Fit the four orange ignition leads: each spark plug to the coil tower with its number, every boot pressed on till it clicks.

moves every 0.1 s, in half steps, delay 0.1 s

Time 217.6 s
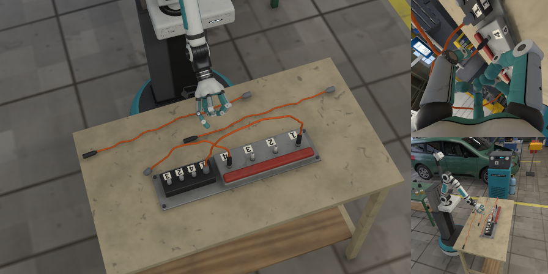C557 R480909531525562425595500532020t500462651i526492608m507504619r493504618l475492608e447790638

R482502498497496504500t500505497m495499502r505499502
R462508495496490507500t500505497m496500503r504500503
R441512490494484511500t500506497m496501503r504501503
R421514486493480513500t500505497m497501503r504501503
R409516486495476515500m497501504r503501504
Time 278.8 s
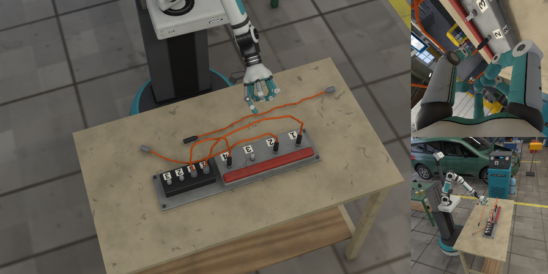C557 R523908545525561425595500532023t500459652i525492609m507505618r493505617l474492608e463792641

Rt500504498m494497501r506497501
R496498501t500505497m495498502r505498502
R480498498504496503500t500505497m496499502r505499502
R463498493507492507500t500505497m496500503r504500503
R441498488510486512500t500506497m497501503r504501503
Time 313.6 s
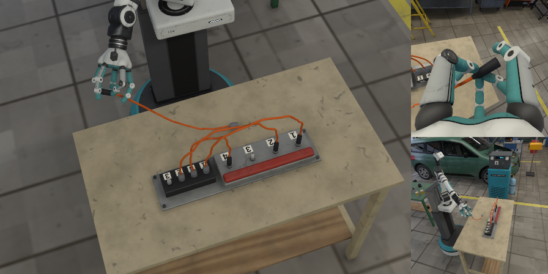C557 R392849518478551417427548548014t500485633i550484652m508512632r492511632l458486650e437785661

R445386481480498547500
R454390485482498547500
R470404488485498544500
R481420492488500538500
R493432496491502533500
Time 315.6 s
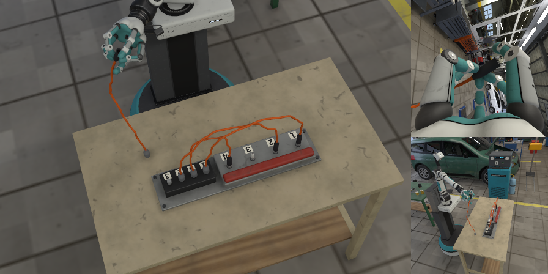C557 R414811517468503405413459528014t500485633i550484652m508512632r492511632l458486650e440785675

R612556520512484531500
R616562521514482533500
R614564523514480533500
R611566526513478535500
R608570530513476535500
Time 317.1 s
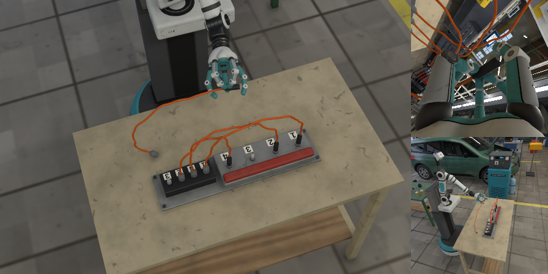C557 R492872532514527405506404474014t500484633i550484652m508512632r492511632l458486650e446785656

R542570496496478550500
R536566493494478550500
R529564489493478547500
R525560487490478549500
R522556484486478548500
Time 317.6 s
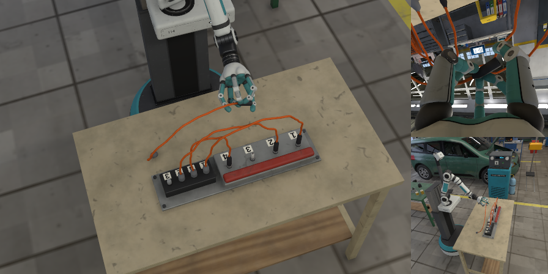C557 R502891530520529407553416485014t500484633i550484652m508512632r492511632l458486650e457791640

R520554482484478548500
R516552479484480548500
R515548474482482547500
R514546470479482547500
R513546464477482546500
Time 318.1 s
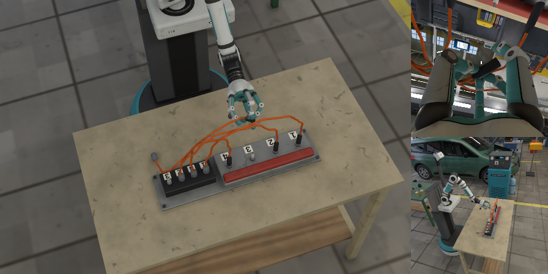C557 R508904523525524406585448509014t500484633i550484652m508512632r492511632l458486650e466800624

R512546460475482544500
R512540460476484540500
R510534461477488534500
R507528467480492529500
R506524471483492523500
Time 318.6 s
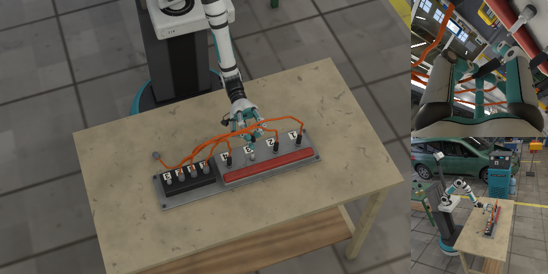C557 R512915512530515406595484528014t500484633i550484652m508513632r492511632l458486650e471814610

R504516478486494518500
R501510484489496512500
R499504494
hold
R498498502500500500500
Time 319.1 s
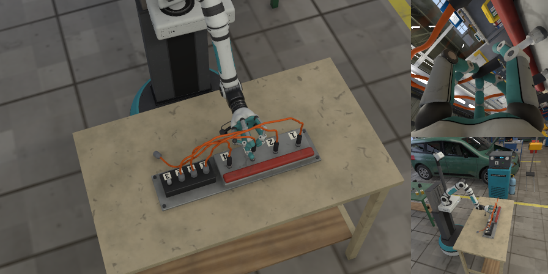C557 R513918508532510406595495532014t500484633i550484652m508513632r492511632l458486650e472819606

hold
hold
R498506500504500501500
R498512500508500502500
R498516500510500500500
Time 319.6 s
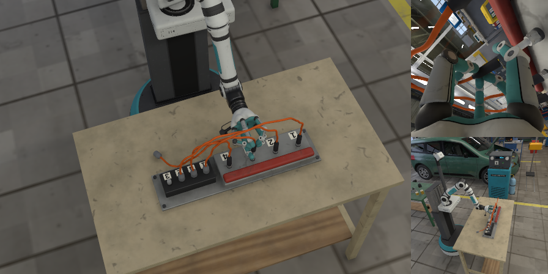C557 R513919508532512406595495532014t500484633i550484652m508513632r492511632l458486650e472819606

R498514500510500500500
R498508500
hold
R498498502502500500500
hold
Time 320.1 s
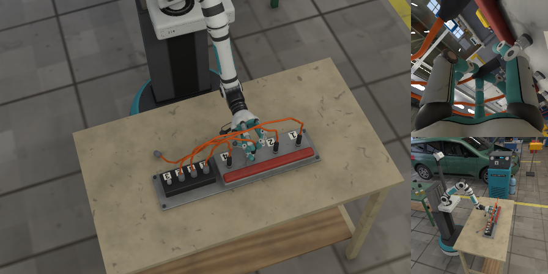C557 R513922508532518407595494532014t500484633i550484652m508513632r492511632l458486650e472819606

hold
hold
hold
R496498501
hold
hold
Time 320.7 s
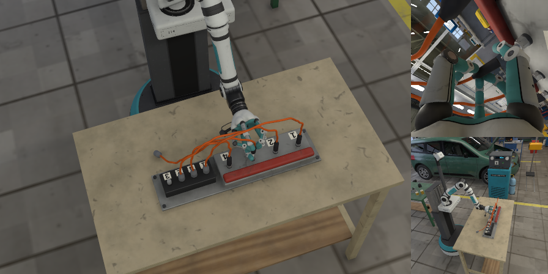C557 R513922508532518407595494532014t500484633i550484652m508513632r492511632l458486650e472819606

hold
R498502502
R496506501
R496508499
R498506500
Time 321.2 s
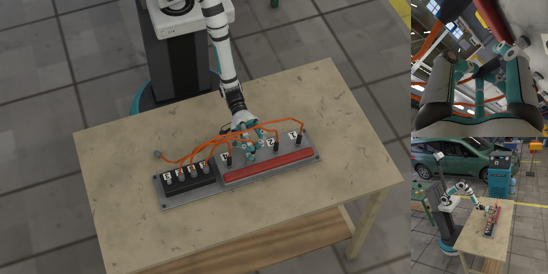C557 R512923508532518407595494531014t500484633i550484652m508513632r492511632l458486650e472820605

R498506502
R498506502
R498506502
R498504502
R497504504
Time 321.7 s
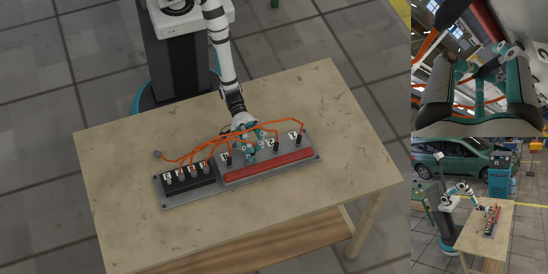C557 R512925508532518407595494531014t500484633i550484652m508513632r492511632l458486650e472821604

R496506507
R496506509
R494506509
R495508507l502501499
R497510505
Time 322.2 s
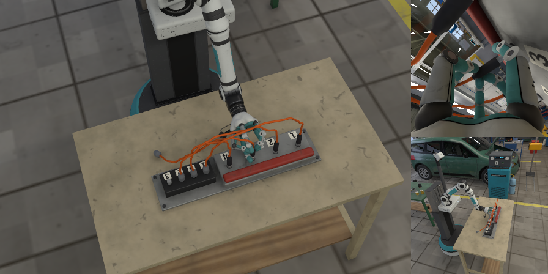C557 R512927509532518407595494532014t500484633i549483652m508513632r492511632l458486650e473822603

R497510504l502501499
R497512504i500501500l502501499
R500508502m498493496l502501499
Ri503501500r502496497l502501499
R501504504
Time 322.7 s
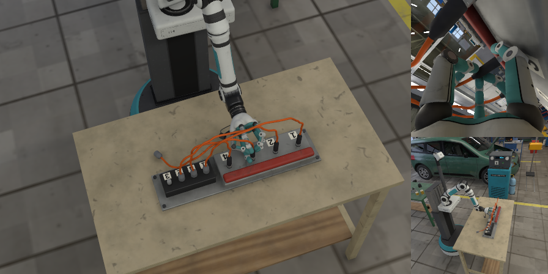C557 R512929509532518407595494531014t500484633i546483652m508513632r492511632l461487648e473824602

R499504506
R497504505
R495504505
R493504503
hold
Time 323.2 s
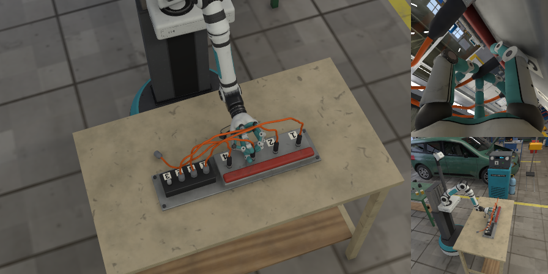C557 R512929509532518407595494532014t500485633i546483652m508513632r492512632l462488648e473824602

R494504499
R496506497
R498506498
R500506498
R502506500
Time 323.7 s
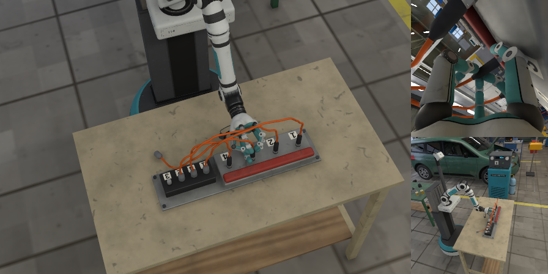C557 R512929509532518407595494532014t500485633i545483652m507513632r491512632l462488648e473824602

R502506502
R499506504
R497506504
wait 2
R497504504
R497500504
R497498504
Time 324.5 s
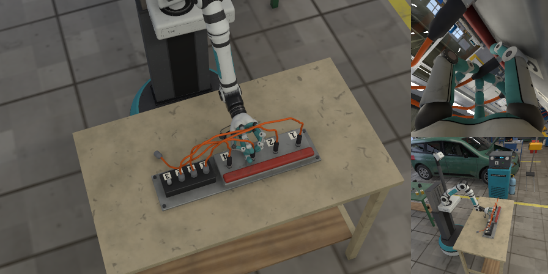C557 R512929509532518407595494532014t500485633i545483652m507513632r491512632l462488648e473824602

hold
R498498502
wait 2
Rt500498504i502502499m502503499r498503499l499500499
Rt500499504i505502499
Rt500501503m505504503r496505503
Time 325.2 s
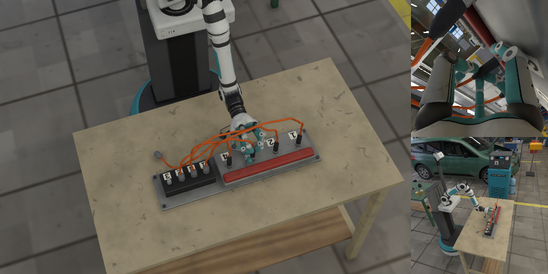C557 R512929509532518407595494532018t500483636i546483651m509515632r491514631l461488647e473823602

Rt500500503m507504504r495505504
Rt500498504m505505504r495506504
Rt500495505m504506504r496506504
Rt500492506m504507504r496506504
Rt500491505m504507503r496506503
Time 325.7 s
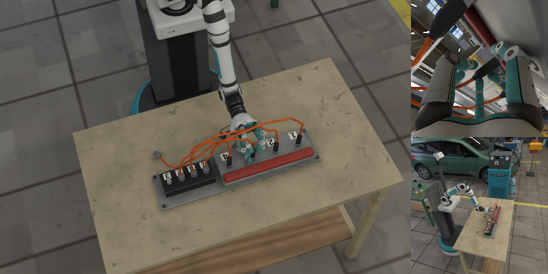C557 R512929509532518407595494532034t500479642i546483651m516522638r485522637l461488647e473823603

Rt500492504m504506502r495506503
Rm504506502r496506503
Rr496505502
Rm502503501
R497498505
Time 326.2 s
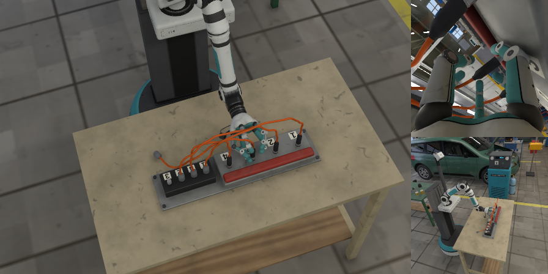C557 R512929509532518407595494532052t500471646i546483651m521530641r479529640l461488647e473823603

R493496513502500500500
R491492523504500503500
R487488534507500505500
R484484542509500508500i503502499
R481482543509498508500m500500501r500500501
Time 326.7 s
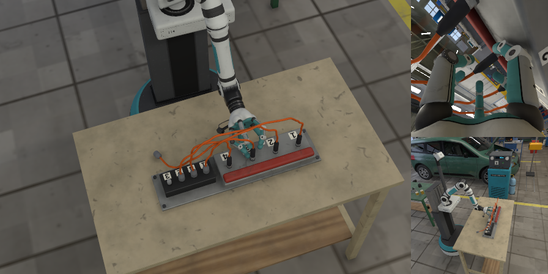C557 R509927516531524408595497531053t500471646i550485651m521530641r478530641l461488647e472818607

R482482541509498508500m499498503r501498503
R483486535509500508500m498496502r503496502
R489490526505500505500m498496502r503496502
R493494515504500503500m499498502r501498502
Rm500500503r500500503
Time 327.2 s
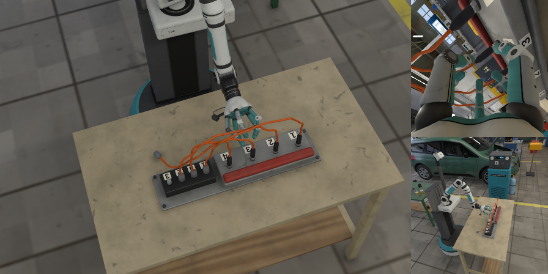C557 R506925524531531410595500532048t500471646i551485650m520527644r480527644l461488647e469810613

Rr499501503
hold
Ri495501498m500500501
Ri488503500
hold
Ri484504497
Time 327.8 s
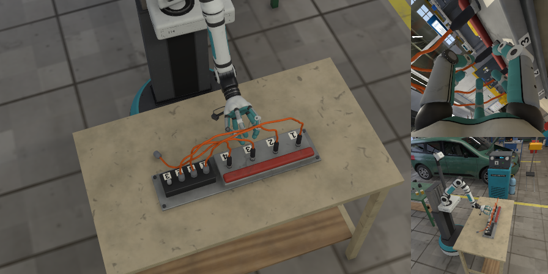C557 R506925524530531410595500532050t500471646i544487650m520528647r479528647l461488647e469810613

Ri484504496
Ri485504495
Ri485505494
Ri486505494
Ri486504493
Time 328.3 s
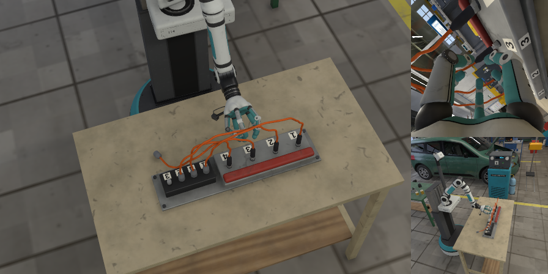C557 R506925524530531410595500532049t500471646i522493644m520528647r479528647l461488647e469810613

Ri487504492
Ri487504491
Ri488504491
Ri489504490
R498498500i489504489
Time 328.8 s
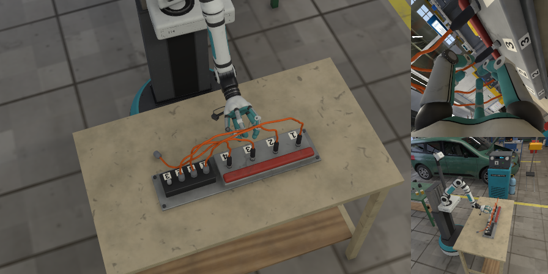C557 R506925524530531410595500532049t500471646i503499632m520528647r479528647l461488647e469810613

R502500492i490503489
R504500480i491503489
R508502469i491503488
R510502461i492503488
R509500463i493502487
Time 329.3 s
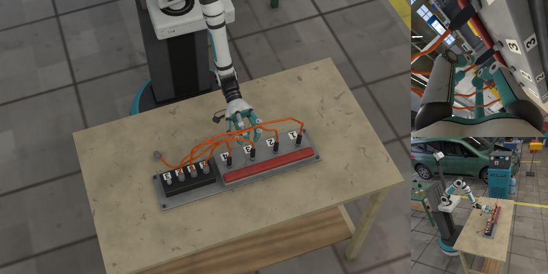C557 R508925519530531410595500532049t500471646i488504615m520528647r479528647l461488647e470813610

R506500469i494502487
R504500478i494502487
R503500484i497501489
Ri498500492
hold
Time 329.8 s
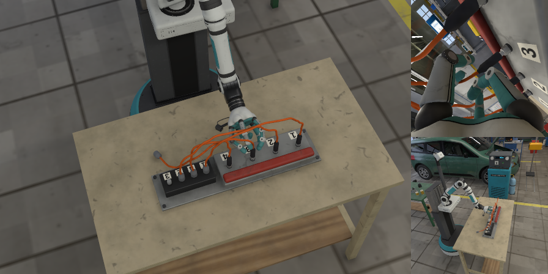C557 R510926512530531410595500532049t500471646i480507596m520528647r479528647l461488647e470815608

Ri500500498
hold
Rt500508500m495493500r505494500
Rt500511501m496494501r504494501
Rt500511500m496494501r504494501
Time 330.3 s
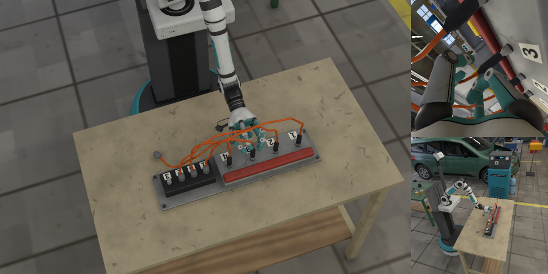C557 R510926512530531410595500532043t500475646i480506593m518525647r481526647l461488647e470815608

Rt500506500m495493500r505493500
Rm495494499r505493499
Rr504495499
Rm498497499
Rm497496498
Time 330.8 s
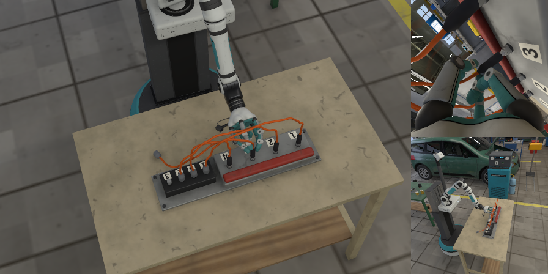C557 R510926512530531410595500532024t500483647i480506593m513518647r487517647l461488647e470815608

Rm496494498
Rm496493497
Rm496493497
Rm497494497
Rm498495497
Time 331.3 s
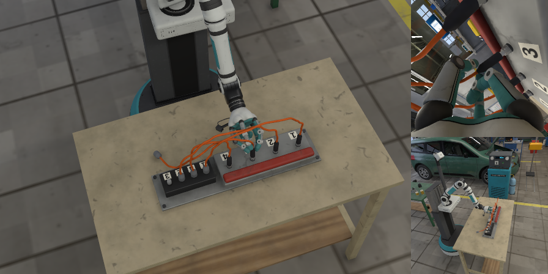C557 R510926512530531410595500532022t500483647i480506593m511516647r488516647l461487647e470815608

Rt500511498m499497498r504494500
Rt500514497m495493499r509488492
Rm493490496r509488492
Rt500517493r509488491
Rt500519490r508488491
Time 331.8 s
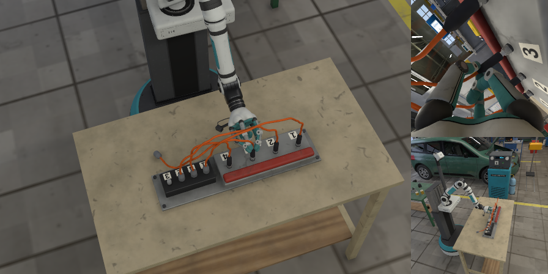C557 R510926512530531410595500532013t500490647i480506593m510516648r492511645l461488647e470815608

hold
hold
hold
hold
hold
R498502500
